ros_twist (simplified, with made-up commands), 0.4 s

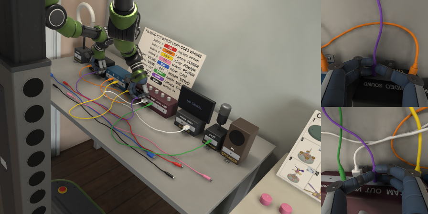R 458 -29 29, 0 -16 -99, -3 99 -16, 0, tips 0 -7 125, 12 9 130, -12 10 131. L 457 296 27, 0 -7 -100, 3 100 -7, 2, tips 0 9 126, 12 -10 130, -12 -10 130. Base. Camera -491 -863 742, 70 51 -50, 66 -73 18

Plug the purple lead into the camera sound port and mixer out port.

right_twist: {linear: {x: 0.002, y: 0.002, z: 0.005}, angular: {x: 0.00, y: 0.00, z: 0.00}}
right_gripper: {position: 0.015}
right_thumb: {thumb_x: 0.000, thumb_y: -0.055, thumb_z: 0.031}
right_index: {index_x: 0.000, index_y: 0.052, index_z: 0.022}
right_middle: {middle_x: 0.000, middle_y: 0.051, middle_z: 0.020}
left_twist: {linear: {x: 0.001, y: 0.001, z: 0.008}, angular: {x: 0.00, y: 0.00, z: 0.00}}
left_gripper: {position: 0.014}
left_thumb: {thumb_x: 0.000, thumb_y: 0.054, thumb_z: 0.031}
left_index: {index_x: 0.000, index_y: -0.048, index_z: 0.020}
left_middle: {middle_x: 0.000, middle_y: -0.046, middle_z: 0.021}
cmd_vel: {linear: {x: -0.001, y: 0.000}, angular: {z: 0.001}}
